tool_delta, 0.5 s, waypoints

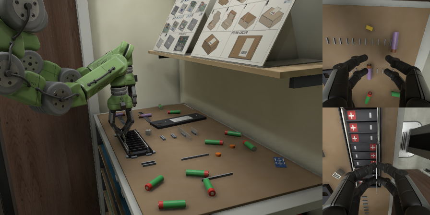R -173 370 1095, -1 100 3, -95 0 -32, 0, tips 18 -5 146, 18 7 146, -18 7 146, -18 -5 145. L -175 334 1404, 0 100 0, -32 0 95, 40, tips 18 28 147, 18 -27 147, -18 -27 147, -18 28 147. Base. Camera 1279, -1 25 97, 100 5 0

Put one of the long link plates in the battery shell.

R501503503501494499500t500513493i500479489m500482491r500516491 L500500500500500500501t500500500i500499500m500499500r500500500 B500500500
